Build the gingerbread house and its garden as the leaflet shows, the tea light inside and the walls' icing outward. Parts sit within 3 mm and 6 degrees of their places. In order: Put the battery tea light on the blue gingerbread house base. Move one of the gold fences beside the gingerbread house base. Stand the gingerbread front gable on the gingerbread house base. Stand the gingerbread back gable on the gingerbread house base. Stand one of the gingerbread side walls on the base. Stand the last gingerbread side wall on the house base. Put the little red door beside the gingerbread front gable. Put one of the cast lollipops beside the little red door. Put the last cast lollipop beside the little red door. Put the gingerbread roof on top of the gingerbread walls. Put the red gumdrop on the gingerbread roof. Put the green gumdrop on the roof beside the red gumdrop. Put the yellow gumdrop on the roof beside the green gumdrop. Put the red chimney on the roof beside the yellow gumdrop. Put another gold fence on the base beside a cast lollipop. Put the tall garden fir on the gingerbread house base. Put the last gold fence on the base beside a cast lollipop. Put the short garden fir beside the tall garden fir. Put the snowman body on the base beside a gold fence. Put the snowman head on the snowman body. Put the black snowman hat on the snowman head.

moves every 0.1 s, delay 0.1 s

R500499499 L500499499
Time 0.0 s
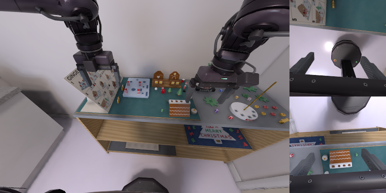C543 R555564310500600500400500505110e601493249 L459559328500600500600500495110e416489264 E503544

R500498499 L500498499
R500494499e499494502 L500494498e501495502
R500488498e499488502 L499488498e500489502
R499483498e499483502 L499483499e501483502
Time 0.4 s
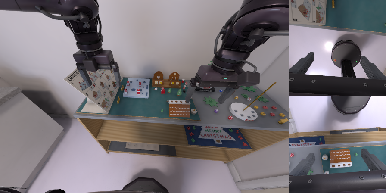C543 R555564310500600500400500505110e600493249 L459559328500600500600500495110e416488264 E503544

R499479498e498480502 L500479499e502480502
R500475499e497478501 L500475499e504478501
R500475499e497478501 L500476499e503479501
R500477499e498479502 L500477499e502479501
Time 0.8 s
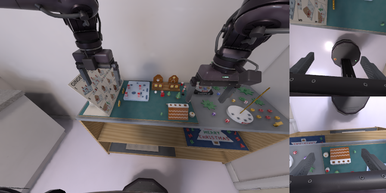C543 R555563310500600500400500505110e600493248 L459557328500600500600500495110e416488264 E503544

R499479499e498479502 L499478499e502479502
R499479499e498479502 L499479498e501480502
R500480499e499480502 L500481498e501481502
R500480499e499481502 L500481499e502481502
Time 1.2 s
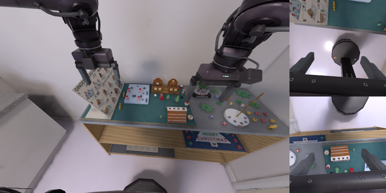C543 R555562310500600500400500505110e600493248 L459557328500600500600500495110e416488264 E503544

R500481498e499481502 L500481499e502481502
R500480498e499480502 L500480499e501481502
R500480499e499480502 L499479499e501480502
R499480499e499480502 L499479499e501480502
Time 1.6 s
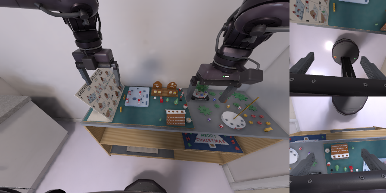C543 R555562310500600500400500505110e600493248 L459557328500600500600500495110e416488264 E503544

R499480499e499480503 L500480498e501480502
R500479499e499480502 L500480498e501480502
R500480498e499480502 L500480499e501480502
R500479498e499479502 L500479499e502480502
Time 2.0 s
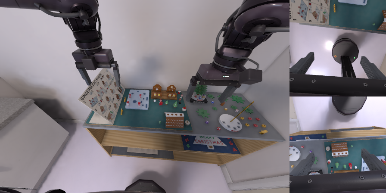C543 R555563310500600500400500505110e600493248 L459557328500600500600500495110e416488263 E503544

R499479499e499479502 L499479498e502480502
R499482499e499480503 L499482498e500481503
R500487498e501483504 L500487499e499483504
R500492498e501490504 L500492499e500489504
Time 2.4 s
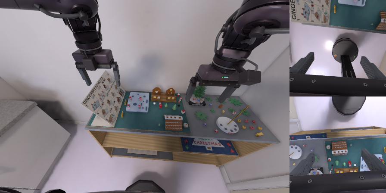C543 R555564310500600500400500505110e600493249 L459559328500600500600500495110e416488264 E503544

hold
hold
hold
hold
hold
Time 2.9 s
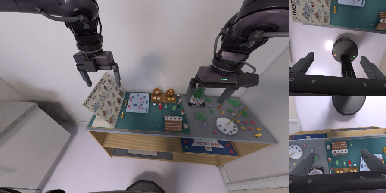C543 R555564310500600500400500505110e601494249 L459559328500600500600500495110e416489264 E503544

L495501497500498496500
L490504497499497492500
L484506497498495487500
L480507496498493484500
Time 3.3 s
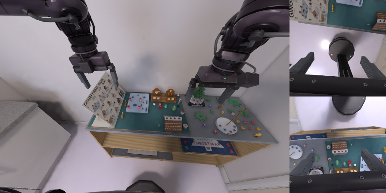C543 R555564310500600500400500505110e600494249 L455561327512599498599488500110e405494263 E503544

R498499499 L478508494499492483500e453535492
L479507494500493483500e455541491
L480507493500493483500e459546490
L482506493500493483500e463548487
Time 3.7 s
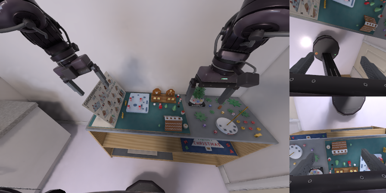C543 R555564310500600500400500505110e601494249 L447564325538593500592462511110e386512258 E503544

L482506493500493483500e468550485
L482506492501492483500e473553482
L482506492502492483500e479554480
L483505492502493483500
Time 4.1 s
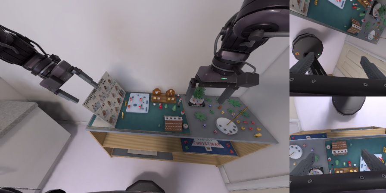C543 R555564310500600500400500505110e601494249 L438567322561579508577439520110e373536249 E503544

L486504492502494486500
L491503493501496490500
L493502495501497491500
L491502494502496490500e499523481
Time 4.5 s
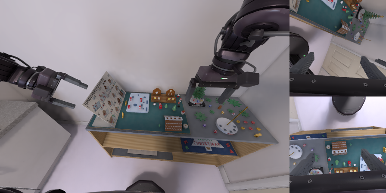C543 R556564310500600500400500505110e601494249 L433569320572568514564427524110e371549243 E503544

L487504492503494487500e501527471
L483506489503493486500e503527466
L481505488503492490500e504521469
L482506488502492496500e505515474
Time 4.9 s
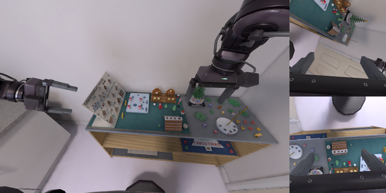C543 R555564310500600500400500505110e601494249 L425572316582551526545414526110e371563227 E503544

L483508488501493499500e505508476
L484508488500493500500e505505477
L484508487500493500500e505503477
L484509486500493500500e507502475
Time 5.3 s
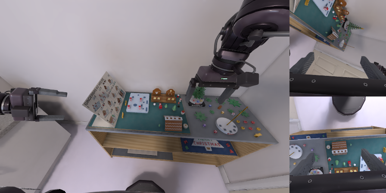C543 R556564310500600500400500505110e601494249 L417576311579550535541414530110e374566216 E503544

L484508485500493500500e508500475
L484508485500492500500e509499474
L486508485500492500500e509497474
L487508485500493501500e510495475
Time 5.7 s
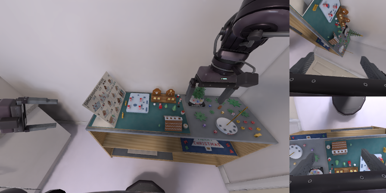C543 R556564310500600500400500505110e601494250 L409580305575549545536414535110e378566204 E503544

L487508484500493501500e512493474
L487509484500493500500e513493475
L487509484500493500500e515494476
L488508483500492500500
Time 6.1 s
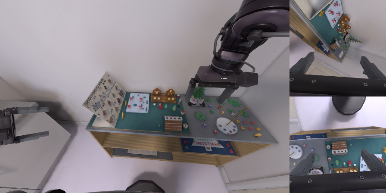C543 R556564311500600500400500505110e601494250 L403584299569550553533414538110e384564192 E503544

L489508483500492500500
L489508483500493500500
L490508483499493500500
L492508484499493500500
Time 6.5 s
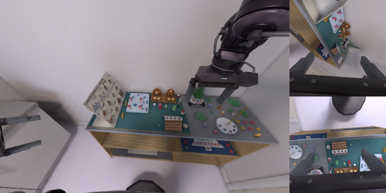C543 R555564311500600500400500505110e601494250 L398588293563550559529414542110e390565186 E503544

L494506487500495500500
L496504491500497500500
hold
hold
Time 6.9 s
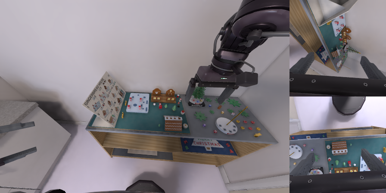C543 R555564311500600500400500505110e601494250 L395590288559550563525414544110e396566180 E503544

L501499499
hold
hold
hold
L502498497
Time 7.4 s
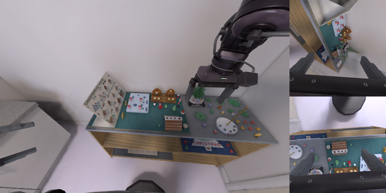C543 R555564311500600500400500505110e601494250 L395590288559550563526414544110e396566180 E503544

hold
hold
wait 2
R503499499
R507498500501500500500
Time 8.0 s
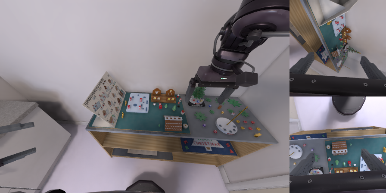C543 R556564311500600500400500505110e601494250 L395590288559550563526414544110e396566180 E503544

R511498501502501501500
R515498502502502501500e505501491
R519497503503501501500e504500489
R523496503504501501500e506501488
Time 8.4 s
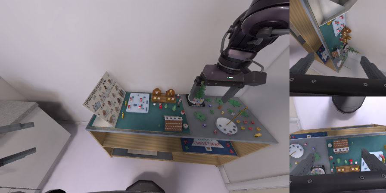C543 R562563312499600503400499507110e603494246 L396590288559550563526414544110e396566180 E503544

R526496503504502501500e508503486
R529497503504502501500e509505485
R532497502504502501500e511506483
R535498501505502502500e512507481
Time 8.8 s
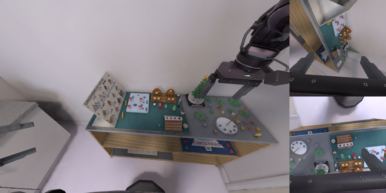C543 R572562314497600508400497509110e606495241 L395590288559550563526414544110e396566180 E503544

R538500500505502502500e513509480
R539502498505502502500e513512480
R540504497505501502500e514514479
R539508495505500503500e514516479
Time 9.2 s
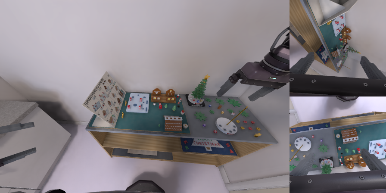C543 R588562314494599516401492511110e612500232 L395590288559550563526414544110e396566180 E503544

R538512494505500503500e514519480
R536516493504499503500e514521481
R533519492504498503500e514523483
R529524492504497503500e514526485
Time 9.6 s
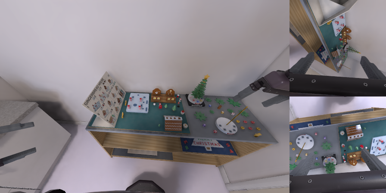C543 R607570312487596524402485508110e620512221 L395590288559550563526414544110e395566180 E503544

R524529493504496504500
R519532494503494504500
R514535495502493504500e512529495
R507538497503492503500e511531498
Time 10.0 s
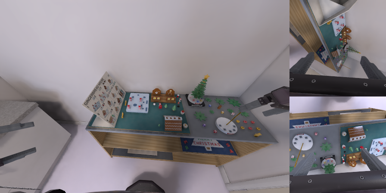C543 R615584310478594527403478499110e626525217 L395590288559550563526414544110e395566180 E503544

R501540500503489503500e511533500 L500500499
R495540501502488502500e510533505
R489540503502487502500e508531509
R484540505502485501500e506526513
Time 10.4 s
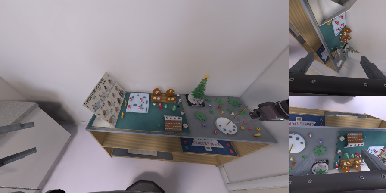C543 R613603311469592525406474480110e630539219 L395590288559550563526414544110e395566180 E503544

R481538506502483500500e506526516
R478536506502482499500e504524520
R476533507502482498500e502519521
R475531506502482498500
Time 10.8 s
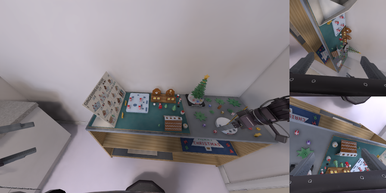C543 R604619314464591519414476454110e632549227 L395590288559550563526414544110e395566180 E503544

R476529505502481497500
R478526505502480495500e499513524
R480523504502480494500e498504525 Le500501500
R483520504502480494500e498499525
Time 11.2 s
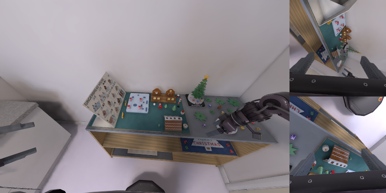C543 R595631316465593511430482431110e632555237 L395590288559550563526414544110e396566180 E503544

R484519504502478492500e496499527
R489517504502480492500e496498526
R493515502501482492500e495497522
R497511502502484492500e496494518
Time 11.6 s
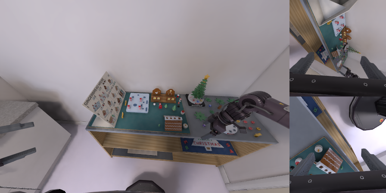C543 R589639319474597504454491412110e630554248 L396590288559550563526414544110e396566180 E503544

R500509501502485492500e496493516
R502507501501485492500e495492517
R504506502501487492500e494491517 Le500503501
R506504502501488492500e495491513
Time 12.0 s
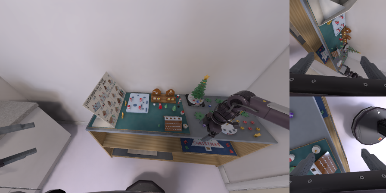C543 R590643320486599501474497404110e628550255 L395591287559550563526414544110e396566180 E503544

R507503501500490493500e496493511
R507502501500491493500e496493510
R507501502501492494500e495493510
R506500501500494496500e497494506
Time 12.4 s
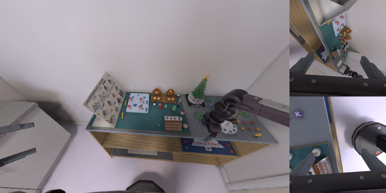C543 R593644321496600500488500401110e626547259 L396590287559550563526414544110e396567180 E503544

R506500500500496496500e497495506
R504499499500497497500e497497505
R502499500
hold
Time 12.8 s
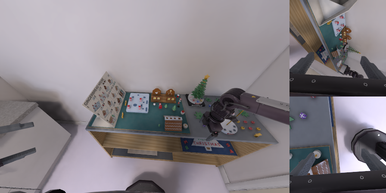C543 R595644321500600500493500400110e625545261 L395590287559550563526414544110e396567180 E503544

hold
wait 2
R500499498
hold
hold
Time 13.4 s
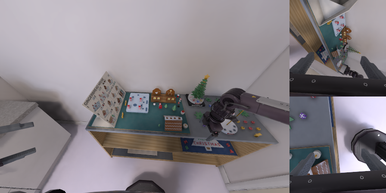C543 R595644321500600500493500400110e625545261 L395590287559550563526414544110e396567180 E503544

R501499498 E499500
E484503
E456509
E423516
E396521
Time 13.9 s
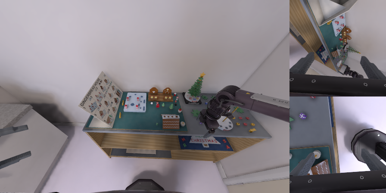C544 R585643331500600500504500400110e621545274 L390589276552550569521414547110e401566169 E497545

E384523
E391522
E414517
E449510
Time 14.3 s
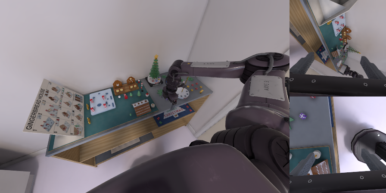C550 R528641359500600500549500413110e586543326 L380587221514550585497414551110e440564132 E469551

hold
hold
hold
hold
